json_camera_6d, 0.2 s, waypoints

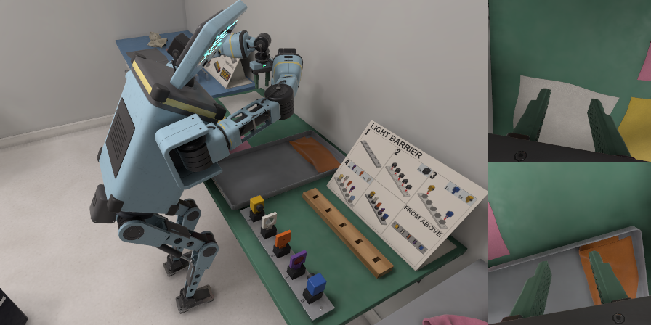R 177 -264 1370, 2 79 61, 92 -25 29, 45. L 88 -388 1526, 2 78 63, -92 26 -30, 45. Base. Camera 830, 0 -78 -62
{"right": {"position": [0.177, -0.264, 1.370], "rotation": [-0.382, -0.558, 0.737, 0.924, -0.246, 0.293], "gripper": 0.045}, "left": {"position": [0.088, -0.388, 1.526], "rotation": [0.397, 0.573, -0.717, -0.918, 0.263, -0.297], "gripper": 0.045}, "base": [0.000, 0.000, 0.000]}

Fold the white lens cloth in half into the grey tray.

{"right": {"position": [0.176, -0.264, 1.370], "rotation": [-0.383, -0.557, 0.737, 0.924, -0.246, 0.294], "gripper": 0.045}, "left": {"position": [0.088, -0.388, 1.527], "rotation": [0.398, 0.574, -0.716, -0.917, 0.264, -0.297], "gripper": 0.045}, "base": [0.000, 0.024, 0.000]}
